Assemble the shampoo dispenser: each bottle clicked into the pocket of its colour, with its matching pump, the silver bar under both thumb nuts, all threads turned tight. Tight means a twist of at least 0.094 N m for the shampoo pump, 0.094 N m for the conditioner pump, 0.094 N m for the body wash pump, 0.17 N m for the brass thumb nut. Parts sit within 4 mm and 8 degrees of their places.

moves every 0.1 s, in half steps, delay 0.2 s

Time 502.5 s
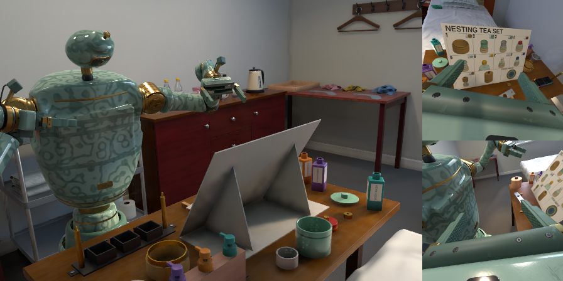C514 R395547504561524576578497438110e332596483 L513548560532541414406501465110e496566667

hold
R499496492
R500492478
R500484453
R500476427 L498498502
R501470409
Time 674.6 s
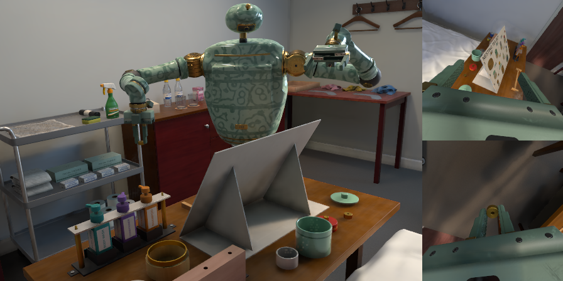C514 R428594610499600500598501482024e409537677 L593524568449541424417501556110e669541649

B494546441
B494544443
B494542446
B494539449
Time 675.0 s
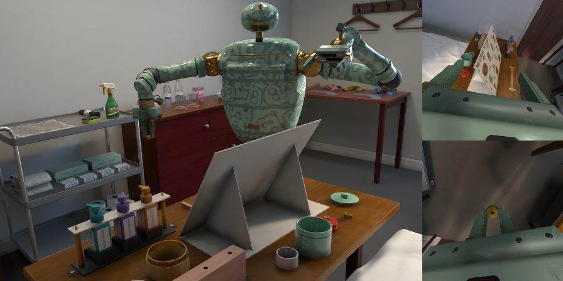C514 R433594629499600500593501464024e427537700 L588524558436541435429501570110e677541622

B495536454
B495533457
B495530461
B495526466
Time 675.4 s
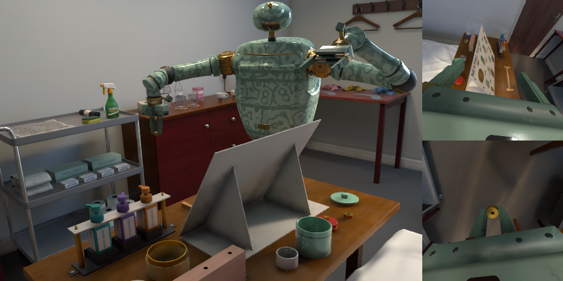C514 R439594644499600501587501450024e445537715 L581524550427541445440501580110e680541599

B496523470
B497519475
B498516480
B498512484
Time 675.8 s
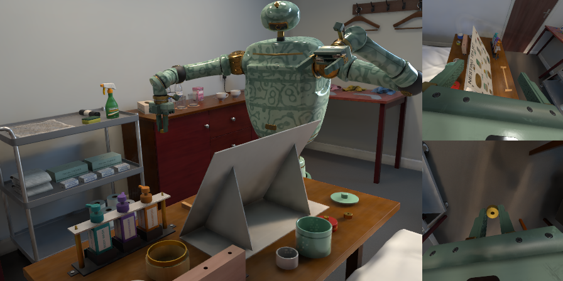C514 R445594653499600501581501442024e458537724 L577524546422541453449501586110e679541583

B498508489
B499504495
hold
hold
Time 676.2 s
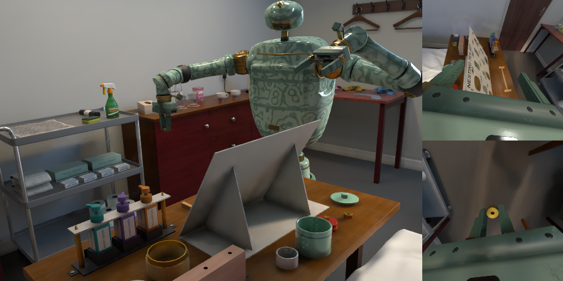C514 R447594657499600501579501439024e464537727 L574524544420541456452501588110e679541576

hold
hold
hold
L503502492504498501500
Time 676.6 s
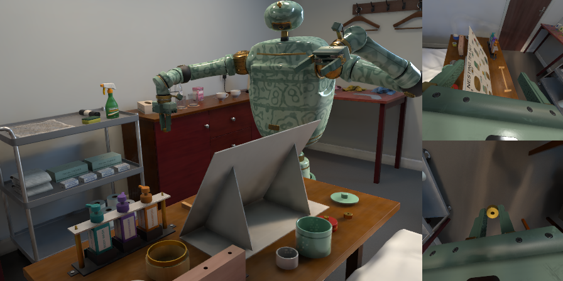C514 R447594657499600501579501439024e465537727 L574524544420541456452501588110e679541576

L508510473510490502500
L519520446521480506500e492518499
L529536422531472507500e488530498
L536556403541464507500e483536495
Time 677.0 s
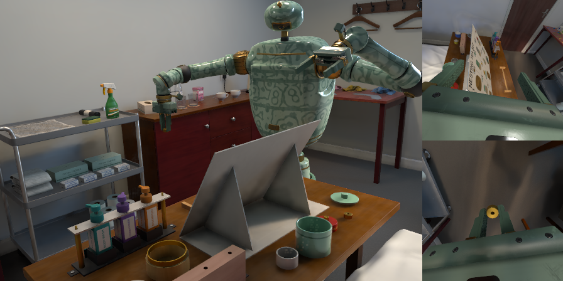C514 R447594657499600501579501439024e465537727 L575525541421542455450497586110e679541576

L542580391552456506500e475538492
L546604390560450508500e467540491
L548632394566446505500e460544487
L543656410569444499500e450542484
